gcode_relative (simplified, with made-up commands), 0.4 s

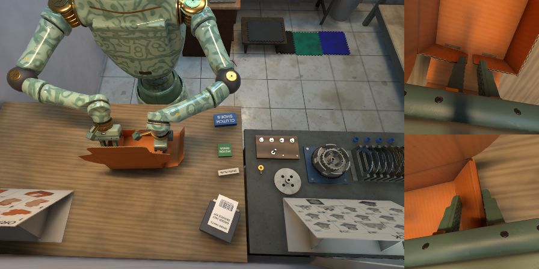R 556 -96 55, 55 3 -84, 3 -100 -1, 33. L 530 113 72, 1 -10 -99, -100 -5 0, 20. Base. Camera 893 291 984, -41 -2 -91, -1 100 -1

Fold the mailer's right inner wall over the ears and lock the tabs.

T1 G91 G1 X0.2 Y-3.0 Z-9.8 A-1.3 B0.0 C0.3 S22.0
T2 G91 G1 X0.0 Y0.0 Z0.0 A0.0 B0.0 C0.0 S21.4
